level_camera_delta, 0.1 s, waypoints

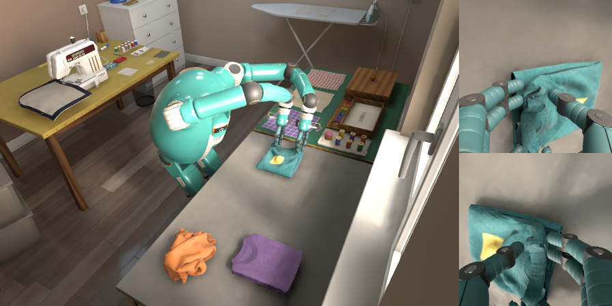R 189 1016 1344, -21 90 -37, 30 43 85, 29, tips 0 -24 146, 12 22 147, -12 22 147. L 291 1014 1287, -21 90 -38, -45 -43 -78, 31, tips 0 25 146, 12 -23 147, -12 -23 147. Base. Camera 1066, -3 62 78, 100 5 0

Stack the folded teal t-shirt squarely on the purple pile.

R501499502502500499512t500493500i500507500m500507500 L501499502502500498511t500505500i500494500m500494500 B500499500
